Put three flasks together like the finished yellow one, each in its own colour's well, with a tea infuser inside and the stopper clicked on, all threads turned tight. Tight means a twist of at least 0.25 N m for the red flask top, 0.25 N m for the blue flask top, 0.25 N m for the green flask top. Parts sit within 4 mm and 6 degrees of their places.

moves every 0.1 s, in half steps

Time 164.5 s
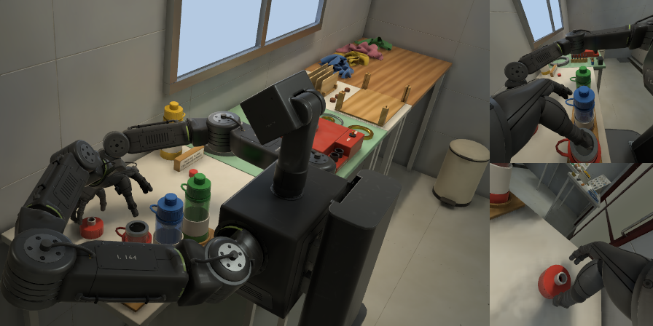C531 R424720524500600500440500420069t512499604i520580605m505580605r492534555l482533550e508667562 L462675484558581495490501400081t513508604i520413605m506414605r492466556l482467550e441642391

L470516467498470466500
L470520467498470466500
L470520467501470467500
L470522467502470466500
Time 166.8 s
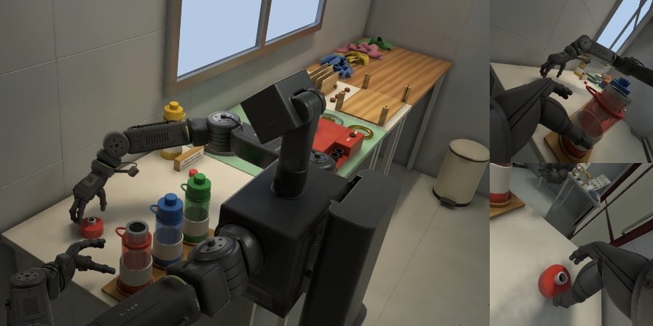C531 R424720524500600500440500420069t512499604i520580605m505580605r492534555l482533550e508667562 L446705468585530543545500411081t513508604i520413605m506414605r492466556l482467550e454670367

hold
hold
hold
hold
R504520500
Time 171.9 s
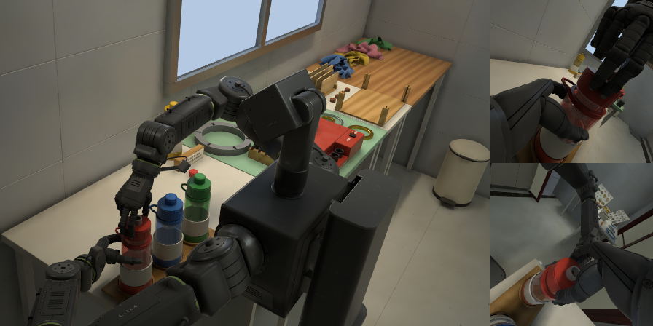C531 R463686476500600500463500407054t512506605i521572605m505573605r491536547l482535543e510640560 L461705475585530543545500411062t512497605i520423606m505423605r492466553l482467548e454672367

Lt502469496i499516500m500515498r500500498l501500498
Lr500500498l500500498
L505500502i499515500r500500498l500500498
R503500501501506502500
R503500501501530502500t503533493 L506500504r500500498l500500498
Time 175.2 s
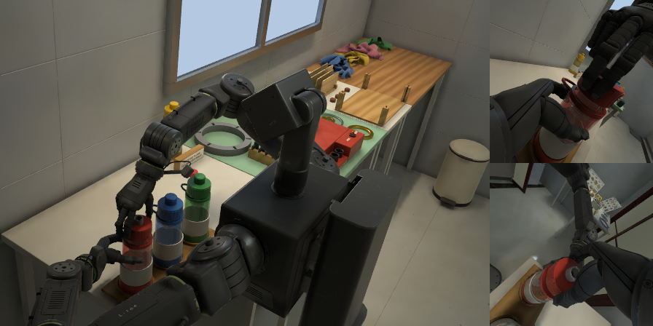C531 R463687476500600502457502410067t512499604i520579605m505580605r492534555l482532550e511638560 L461705475585531543545500411061t513497605i520423606m506424605r491465547l482465543e454672368

R503498501496412502500t500504500i499497500m500497500
R503500501498448501500t500509500i499491500m500492500
R504500500500478500500t500512500i500488500m500488500
R504500500500496500500t500504500i500499500m500500499
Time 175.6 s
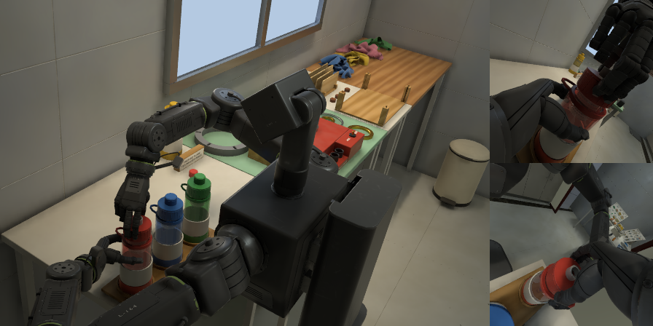C531 R463687476500600500487500401057t513503604i520573605m505573606r492534555l482532550e507648559 L461705475585530543545500411061t513498605i520423606m506424605r491465547l482465543e454672367

R503498501500506500500t500515500i500497500m500498499r500500498l500501499e502490499
R503498501500526500500t501527498i499491501m500492499l501500498e511476506
R503498501500550500500t502531496i499487500m500488499r500500497l501500498
R502498499500584500500t502532495i499483499m499485498l501500498
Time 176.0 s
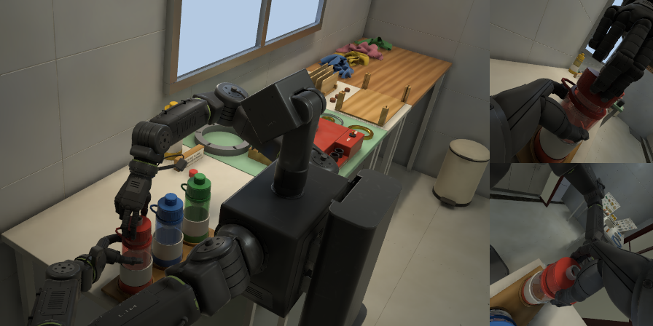C531 R463687476500600501468501405055t512506605i520573606m505573605r492534553l482533548e508645560 L461705475585530543545500411061t512498605i520423606m506424605r491465547l482465543e454672367

R502500499500610500500t503532494r500500498l501500498e536390486
R504500498498624501500i498484498r500500498
R504500498498630501500r500500498l500500498
R504500498499632503500
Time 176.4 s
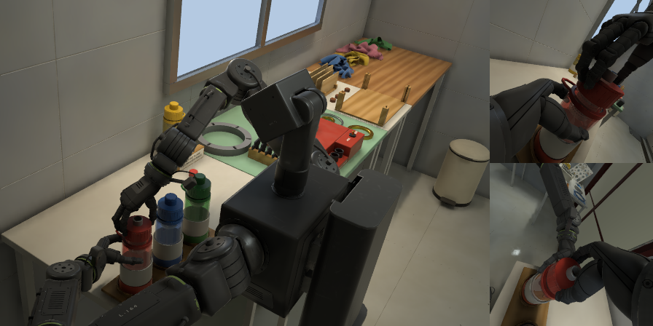C531 R463687476501600500413501451054t512505605i520572605m505573605r492533551l483533546e513626556 L461705475585530543545500411061t512498605i520423606m506424605r491465547l482465543e454672368

R502500499499634503500r500500498l500500498e483426403
R502500499501634502500
R502500499501634502500e472450379
R502500499501634502500t505532494r500501499l500501499
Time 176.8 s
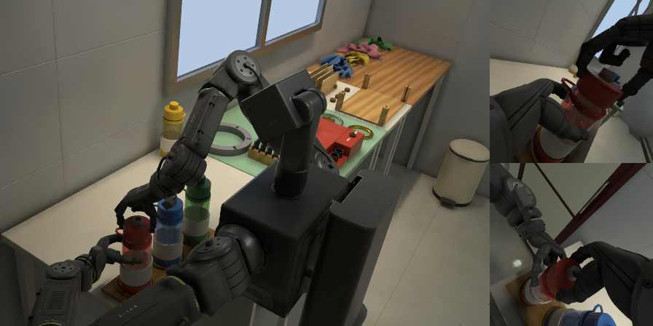C531 R463687476501600500404501529054t511505605i520572605m504573605r492533549l482533544e510615538 L461705475585530543545500411061t512498605i520423606m506424605r491465547l482465543e454672368

R502500499501626502500e479472378
R504500500501588502500
R504498500502546499500
Rt506532494m501486497r500501499l500501499
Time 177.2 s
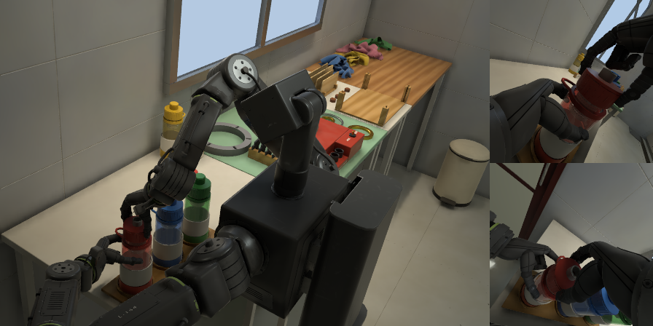C531 R463687476500600500429500571054t511506605i520572605m504573605r492534548l482534544e508611523 L461705475585530543545500411061t512498605i520423606m506424605r491465547l482465543e454672368

R503500501
hold
R502498499500504500500e501496488
R502498499500522500500r499501499e506486464
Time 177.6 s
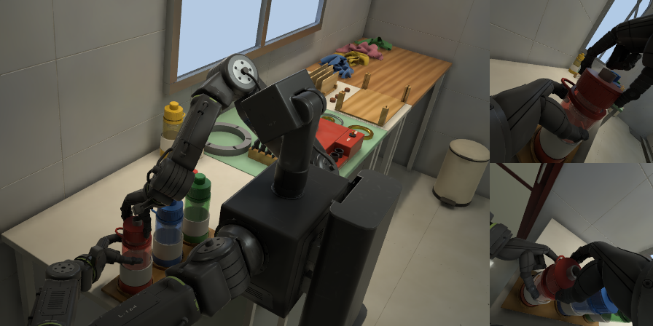C531 R463687476500600500431500572054t512506605i520573605m505573605r492535547l482535543e508611522 L461705475585530543545500411061t512498605i520423606m506424605r491465547l482465543e454672368

R502500499500540500500t504524497i499488499m500489498e510480443
R504500498500538500500t501508500i499496500m500496500r500501500
R504500498500524500500t500499500i500501500m500501500r501499501
Ri500501500m500501500e502498484
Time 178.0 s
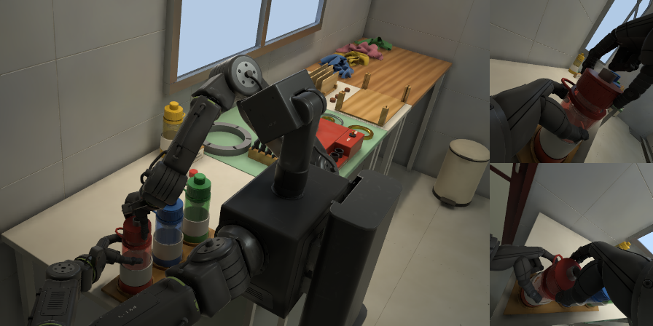C531 R462687476499600500446500584058t511503604i520574605m505574605r492535548l482535543e509608515 L461705475585530543545500411061t512497605i520423606m506424605r491465547l482465543e454672368

R503500501499496498500t501499500i500502500m500502500
R504498498499476498500t501498500i500502500m500502500e496506521
R504498500500450500500t501495500i500505500m500505500r500500501l500500501e492514552
R503498501500418500500t501496500i500504500r499499503l501498502e490530592
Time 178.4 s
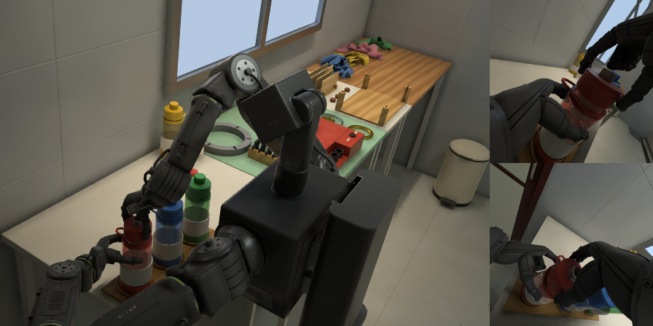C531 R462687476500600500431500573065t512500604i520578605m505578605r492535548l482535543e509608518 L461705475585530543545500411061t513497605i520423606m506424605r491465547l482465543e454672368

R503500503500390500500t501498500m500502500l500499504e492548624
R503498501500374500500r500499505l500499503
R503498503500368500500r500500504
R504500500498368501500r500500503l500500503
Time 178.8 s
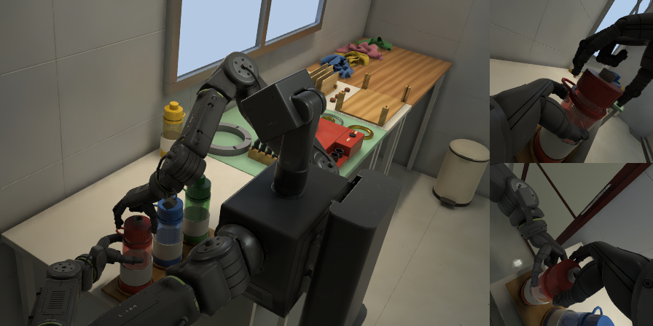C531 R462687476501600501400501507067t513499604i520579605m505579605r492534554l482533547e509616539 L461705476585531543545500411061t513498605i520423606m506424605r491465547l482465543e454672368

R504500500498366501500r500500502
R503498501498366501500
R502498504498366501500
R499498503498366501500l501500501
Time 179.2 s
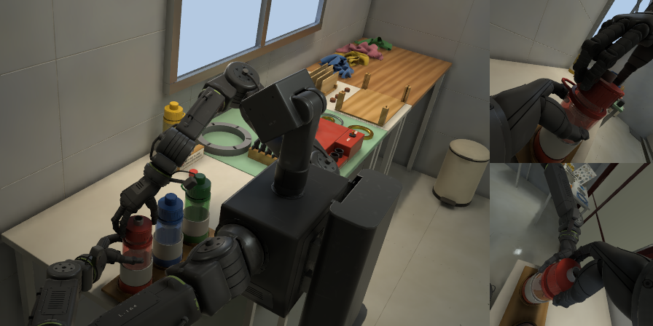C531 R463687476501600502427502432067t513499604i520579605m505579605r492533555l482533549e513629557 L461705475585531543545500411061t513498605i520423606m506424605r491465547l482465543e454672368

R500498500496370502500
R500498500496388500500
R502498499496414500500t500503500i500498500m500497500 Lt500469496m499514499r500499500
R504498500498448501500t500509500i500492500m500492500
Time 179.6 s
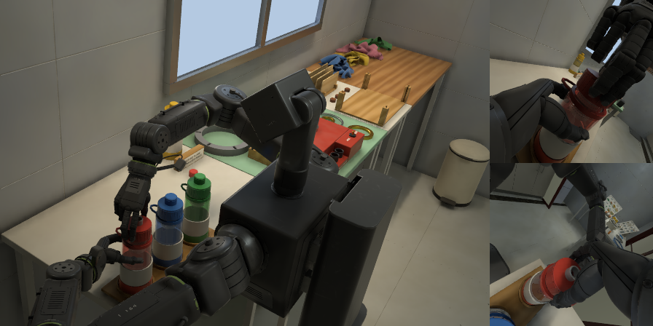C531 R462687476500600500481500402064t513501604i520578605m505577605r492533555l482533550e508646560 L461705475585530543545500411061t513498605i520423606m505424605r491464547l482465543e454672368

R504500500t500512500i500488500m500488500
R503500501500496500500t500503500i500501500m501500500e499496498
R503500501500508500500t500512500i500498500m500498499r500501499l500500499
R503500501500526500500t500524498i499492500m500493498r500500497l500500498
